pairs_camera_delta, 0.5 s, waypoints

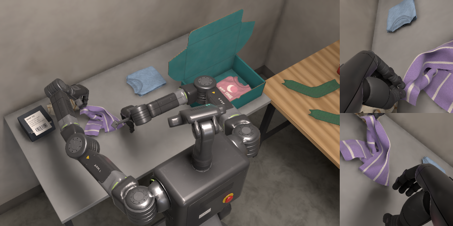R -181 53 1774, -4 60 80, -45 -72 52, 47, tips 15 16 124, 21 78 125, 4 78 125, -12 79 121, -27 81 109. L -391 -37 1826, -4 60 80, -57 64 -51, 0, tips 15 -36 125, 22 -49 125, 4 -48 126, -13 -47 121, -27 -49 109. Base. Camera 1560, 3 -60 -80

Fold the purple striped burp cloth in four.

R: position x=+2 y=+0 z=+0 rotation rx=+0.0 ry=+0.0 rz=-0.1 grip=+1 thumb thumb_x=+0 thumb_y=+0 thumb_z=+0 index index_x=+0 index_y=+0 index_z=+0 middle middle_x=+0 middle_y=-1 middle_z=+0 ring ring_x=+0 ring_y=+0 ring_z=+0 little little_x=+0 little_y=+0 little_z=+0 | L: position x=+0 y=+0 z=+0 thumb thumb_x=+7 thumb_y=-47 thumb_z=-29 index index_x=-4 index_y=+26 index_z=-15 middle middle_x=+1 middle_y=+15 middle_z=-9 ring ring_x=+0 ring_y=+0 ring_z=+0 little little_x=+0 little_y=+0 little_z=+0 | base forward=+0 left=+0 turn_left=+0.0
